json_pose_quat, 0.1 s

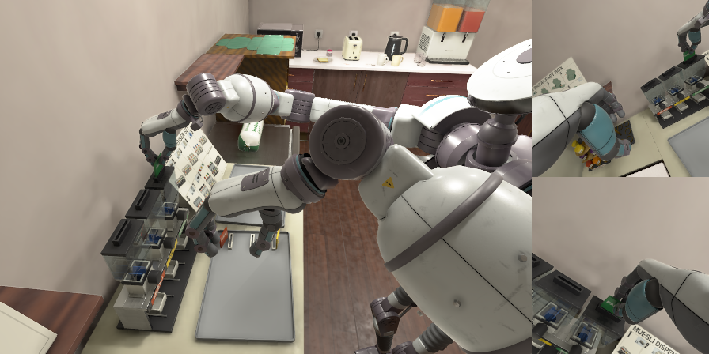R 903 -272 384, 20 -8 -98, 96 -20 21, 0, tips 23 49 153, 35 68 154, 12 67 154. L 716 187 491, 16 -3 -99, -97 20 -16, 50, tips 21 -23 153, 34 -93 154, 9 -93 154. Base. Camera 727 517 867, -15 -79 -59, -98 18 1
{"right": {"position": [0.903, -0.272, 0.384], "rotation": [0.095, 0.773, 0.625, 0.053], "gripper": 0.000, "thumb": [0.023, 0.049, 0.153], "index": [0.035, 0.068, 0.154], "middle": [0.012, 0.067, 0.154]}, "left": {"position": [0.716, 0.187, 0.491], "rotation": [0.052, -0.628, 0.774, -0.062], "gripper": 0.050, "thumb": [0.021, -0.023, 0.153], "index": [0.034, -0.093, 0.154], "middle": [0.009, -0.093, 0.154]}, "base": [0.000, 0.000, 0.000]}

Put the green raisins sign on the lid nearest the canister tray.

{"right": {"position": [0.909, -0.274, 0.382], "rotation": [0.040, 0.776, 0.629, 0.021], "thumb": [0.027, 0.081, 0.138], "index": [0.031, 0.053, 0.148], "middle": [0.007, 0.049, 0.144]}}
